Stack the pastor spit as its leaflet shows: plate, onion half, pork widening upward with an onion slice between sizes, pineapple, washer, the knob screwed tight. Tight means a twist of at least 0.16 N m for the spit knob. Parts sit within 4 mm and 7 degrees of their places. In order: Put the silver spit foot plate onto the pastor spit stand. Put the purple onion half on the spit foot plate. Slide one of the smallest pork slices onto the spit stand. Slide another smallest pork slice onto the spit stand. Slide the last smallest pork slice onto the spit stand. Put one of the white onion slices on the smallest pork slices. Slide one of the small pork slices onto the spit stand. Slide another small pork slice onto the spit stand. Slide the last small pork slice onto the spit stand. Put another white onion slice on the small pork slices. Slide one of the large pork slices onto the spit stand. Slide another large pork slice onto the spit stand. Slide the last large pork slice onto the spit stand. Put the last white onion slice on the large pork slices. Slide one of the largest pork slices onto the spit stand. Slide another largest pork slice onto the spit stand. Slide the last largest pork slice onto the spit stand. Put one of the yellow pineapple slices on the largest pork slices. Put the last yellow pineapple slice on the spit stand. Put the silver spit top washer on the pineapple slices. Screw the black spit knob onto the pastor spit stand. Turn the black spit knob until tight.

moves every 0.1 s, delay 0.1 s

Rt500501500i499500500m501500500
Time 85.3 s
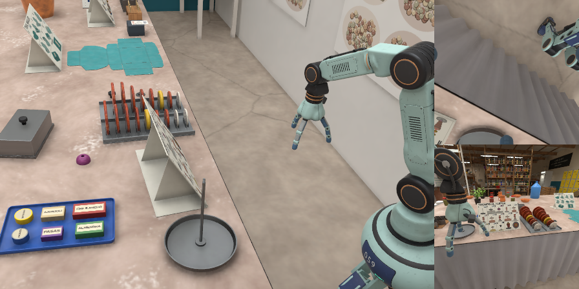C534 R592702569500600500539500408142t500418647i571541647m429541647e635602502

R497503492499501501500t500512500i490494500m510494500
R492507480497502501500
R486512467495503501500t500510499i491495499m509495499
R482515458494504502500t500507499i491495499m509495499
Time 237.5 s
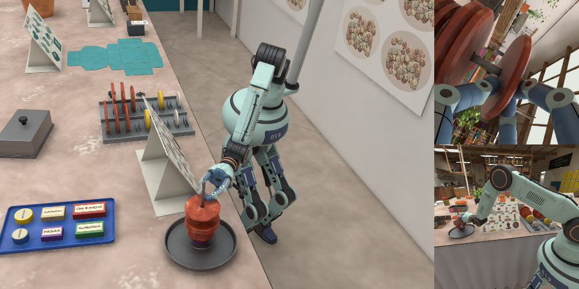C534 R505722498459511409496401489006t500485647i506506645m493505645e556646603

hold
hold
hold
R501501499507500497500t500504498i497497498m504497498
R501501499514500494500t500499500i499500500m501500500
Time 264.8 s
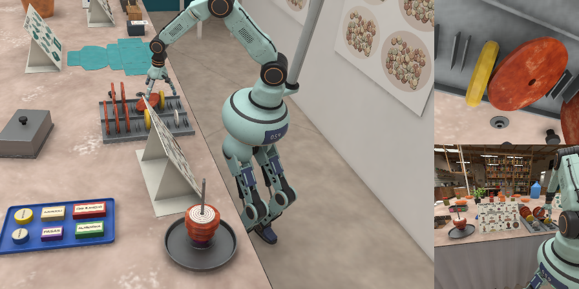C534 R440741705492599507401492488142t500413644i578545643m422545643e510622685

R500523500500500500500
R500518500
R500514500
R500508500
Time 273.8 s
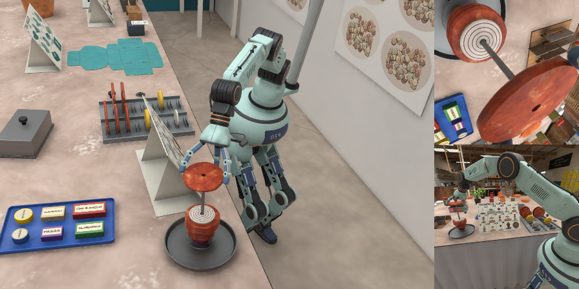C534 R505695498483582446472443423142t500414644i565536648m431539646e552635611

R500501500
R500504500
R500505500
R500505500
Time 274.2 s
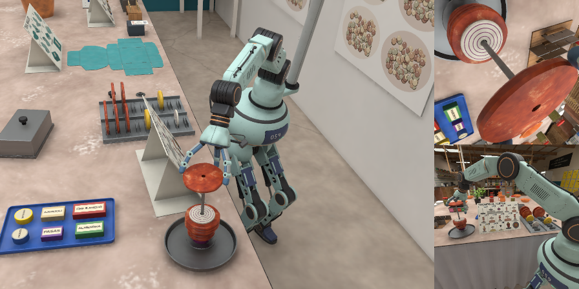C534 R505696498483582446472443423142t500414644i565536648m431539646e552635611

R500505501
R500505501
R500505500
R500506500
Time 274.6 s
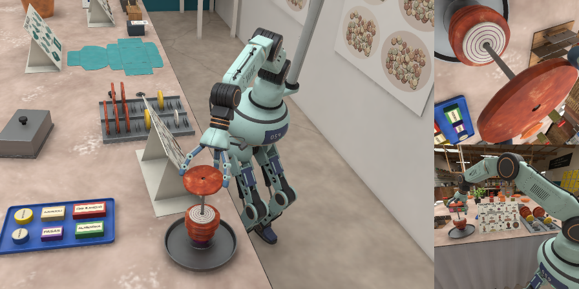C534 R505699498483582446472443423142t500414644i565536648m431539646e552636611

R500505500
R500499500
hold
hold
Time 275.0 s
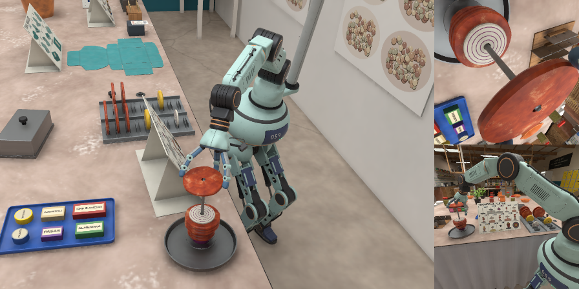C534 R505699498483582445472443423142t500414644i565537648m431539646e552636611

hold
hold
hold
hold
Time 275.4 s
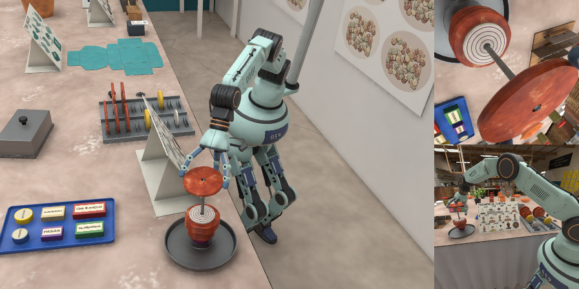C534 R505699498483582446472443423142t500414644i565537648m431539646e552636611

R500502501
R501504501499500501500
R500499500500500500500
hold
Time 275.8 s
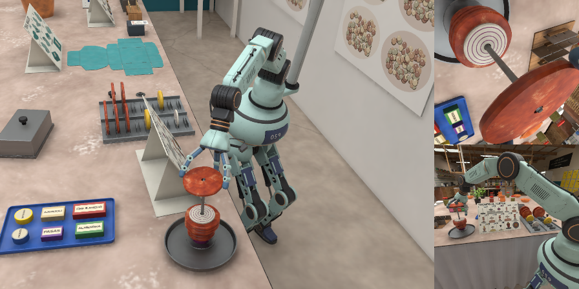C534 R505700499483582445473442423142t500414644i565538648m431540646e552635611

hold
hold
hold
hold
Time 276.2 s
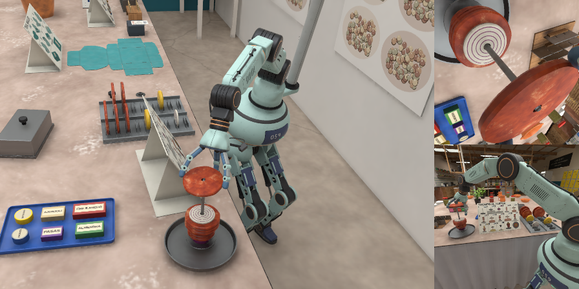C534 R505699498483582446472443423142t500414644i565537648m431539646e552636611

R500499500
R500498500
hold
hold
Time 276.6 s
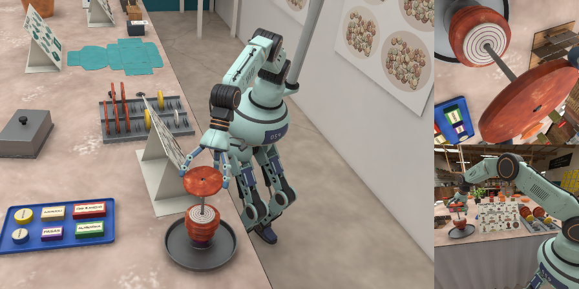C534 R505699498483582446472443423142t500414644i565536648m431539646e552636611

hold
R501500500499500501500
R502501501497500503500
R502501501497500503500
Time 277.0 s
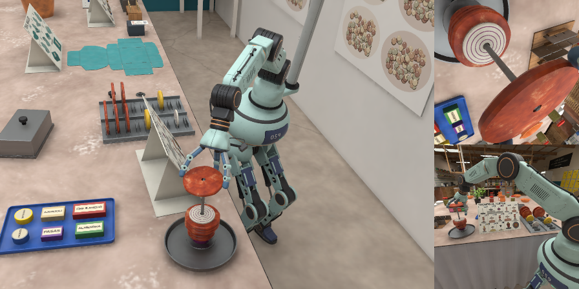C534 R505699498481581444473441424142t500414644i565536648m431539646e553634611

hold
R500501500
R500503500
R500504500
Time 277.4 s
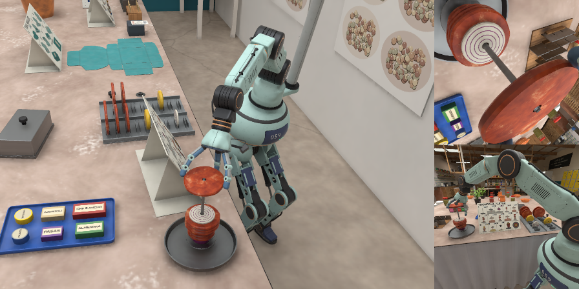C534 R505700498481580443474440424142t500414644i565536648m431539646e553634612

hold
hold
hold
R500509501
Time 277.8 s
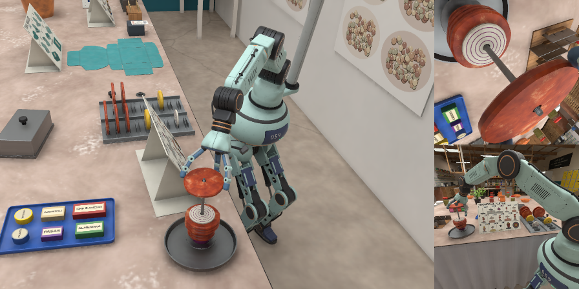C534 R505700498481580443474440424142t500414644i565536648m431539646e553634611

R500520501
R500529500
R500533500
R500535501499500500500
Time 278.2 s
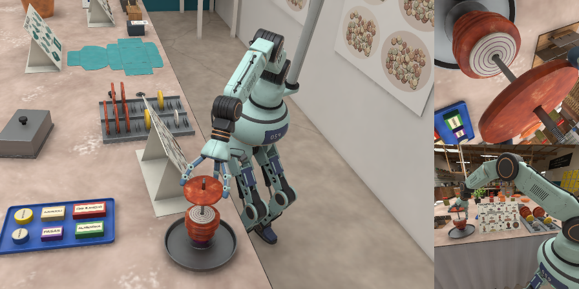C534 R505710498481580443474440424142t500414644i565536648m431539646e553636610

R500535501
R501533501
R501530501
R500521500
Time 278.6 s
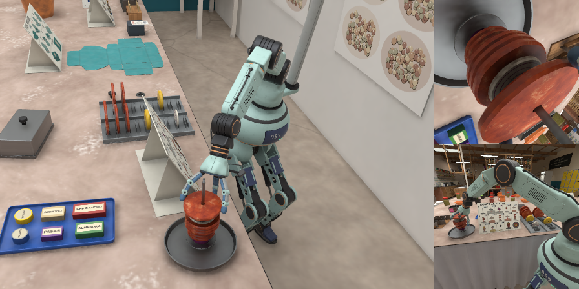C534 R505726499481580443474440425142t500414644i565536648m431539646e552641607

R500514500
R500506500
hold
R500500501
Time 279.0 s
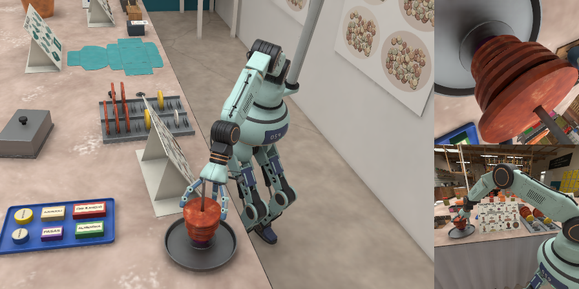C534 R505731498481580443474439425142t500414644i565536648m431539646e551644605

hold
Ri503502500m493504498
Ri505503499m491505496
Ri506504498m489507494
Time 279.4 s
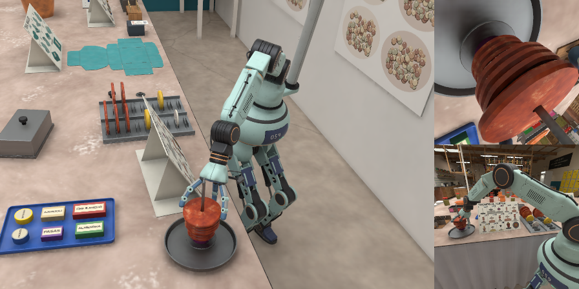C534 R505731499481580443474439425142t500414644i568538648m426542644e551644605

Ri507504498m495503498
Ri507504497m500500501
Ri504503498m503499502
Rm503499502
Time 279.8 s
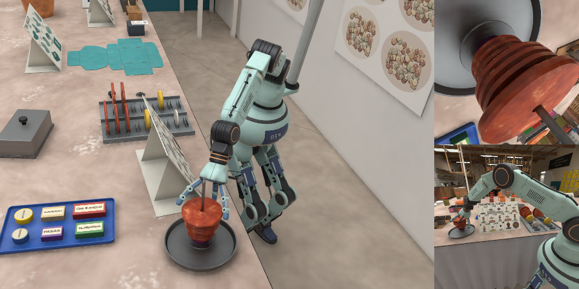C534 R505731499481580443474439425142t500413644i575542645m421544643e551644605

hold
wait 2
R501496501t500516502i485492502m516491503
R501492502t500517502
R502487506i490495501m504498502
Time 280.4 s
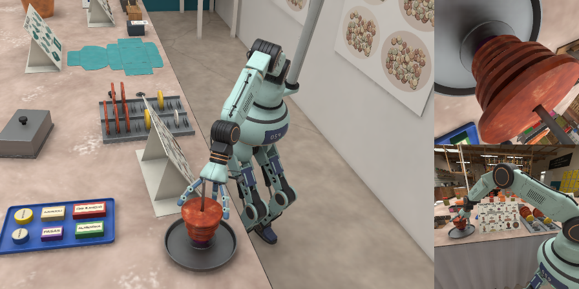C534 R505730499481580443474439425142t500418645i572541646m427542645e552643606

R503484510t500506500i503502501m497502501
R505481516t500504500
R505479521t500503500
R495472519502499500500t500504500
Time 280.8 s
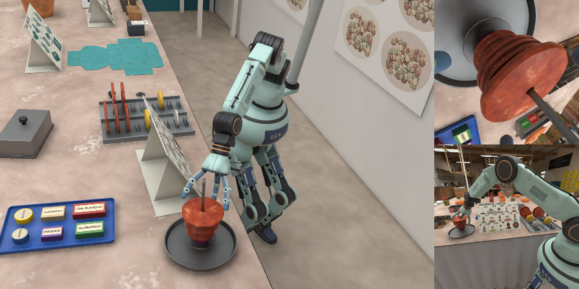C534 R507722504481579442474439425137t500433647i570540647m429541647e555633612

R484466516504499500500t500505500
R477460518505499501500t500505500
R475455523505499501500
R475455528506500501500t500502500
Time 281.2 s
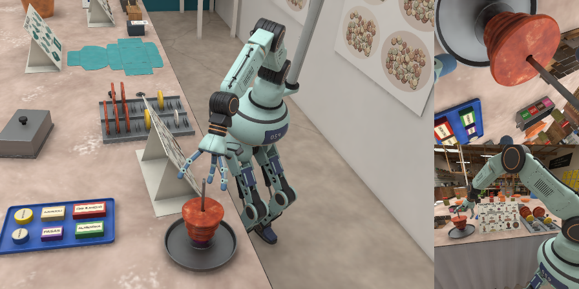C534 R502709512481582446476442422134t500438647i570541647m429541647e553627617

R475458532507501501500
R473462536508501501500t500501500
R472467538508501502500t500501500
R469472540509502502500t500495501i493496503m508496503
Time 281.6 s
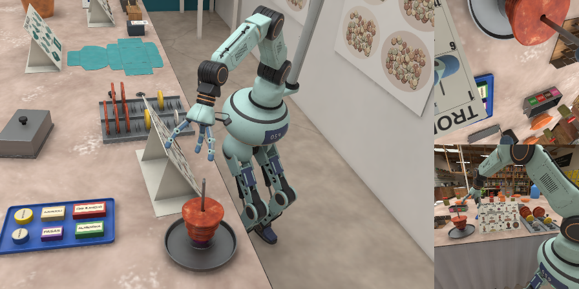C534 R491690526479586454476450417133t500440647i570541647m429541647e552620626

R466478542509503503500t500494500i496498500m504498500
R461485542509502504500t500502500i491495499m509495499
R459489542509502504500t500504499i493496498m507496498
R457494539509502505500t500504500i492495499m508495499
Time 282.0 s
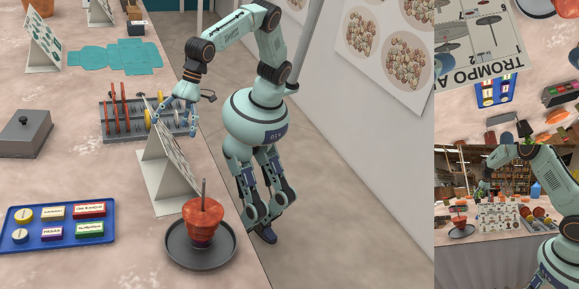C534 R474680548474591467476461411121t500438647i562536647m438536647e547615634

R455498537509501506500t500502500i491494500m510494500
R454501535508501506500t500502500i490494500m510494500
R452503534507501506500t500504500i490494500m510494500
R452504534507501506500t500505500i490494500m510494500
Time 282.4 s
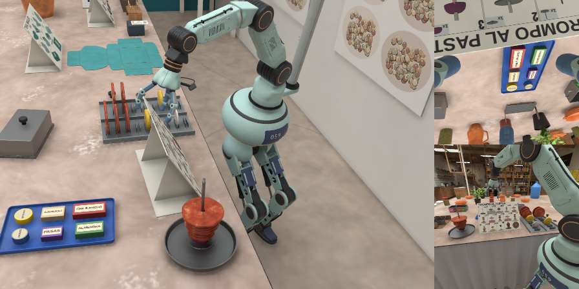C534 R454679565466592478477470407101t500442647i551529647m449529647e539617636

R452504533506500506500t500506500i490494500m510494500
R452504534505500506500t500506500i490494500m510494500
R454506536505501506500t500507500i490494500m510494500
R455507539505502505500t500507500i489494500m510494500
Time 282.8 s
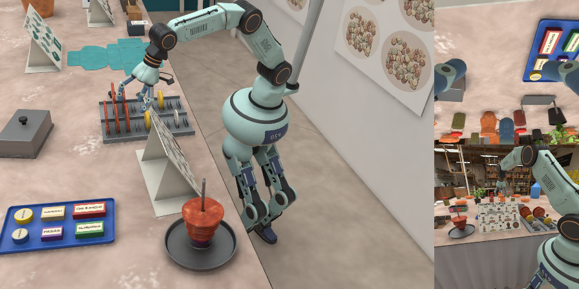C534 R436680578460590485479475405081t500448647i540523647m459523647e532620638

R459508540504503503500t500511500i489494500m510494500
R463510543503505501500t500512500i489494500m511494500
R467514547502507499500t500512500i490495500m510494500
R475517549500509496500t500512500i495497500m505497500
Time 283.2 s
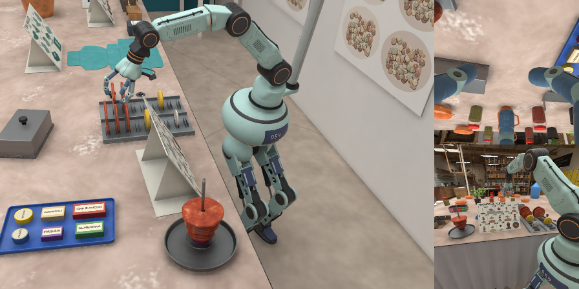C534 R416685600456590494474481405050t500462647i526515647m473515647e519626644

R483521551499512494500t500512500i496498500m504498500
R490526552498515491500t500508497i488493495m512493495
R495529551497518489500t500504500i499499500m502499500
R500532549496521489500t500506498i493496497m507496497
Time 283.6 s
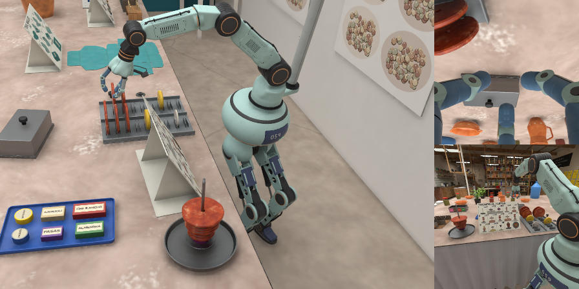C534 R410693620464593499458482411032t500474646i519511646m480512646e514627650

R504534547495523489500t500500501i505503502m496503502
R505536547494526488500t500499501
R505536544494528489500
R502535539494528492500
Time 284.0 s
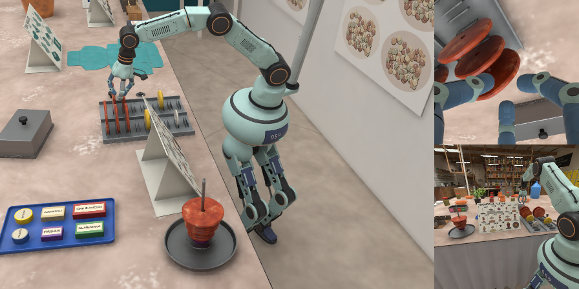C534 R412711643483598500423486438031t500476646i520512646m480512646e506631660

R500531533495526494500
R499524525496520496500m499500500
R497516517498514498500
R498508508499507500500
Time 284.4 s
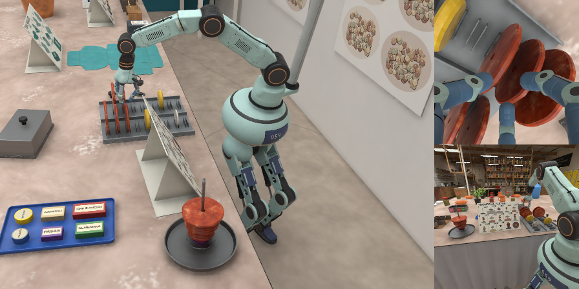C534 R412723656490599497406490469033t500475647i521512647m479512646e501635666

hold
hold
hold
R500512499
